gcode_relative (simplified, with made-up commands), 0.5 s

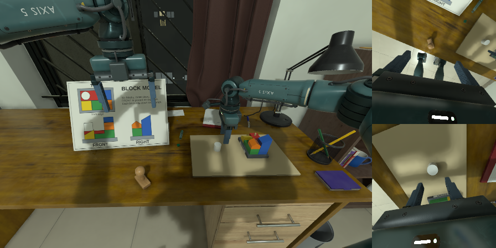R 540 -278 836, 0 -1 -100, 97 -24 0, 54. L 493 49 1036, 0 0 -100, 0 -100 0, 110. Base. Camera 116 -19 1210, 81 -18 -56, -22 -98 0

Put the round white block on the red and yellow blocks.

T1 G91 G1 X6.9 Y15.2 Z-18.4
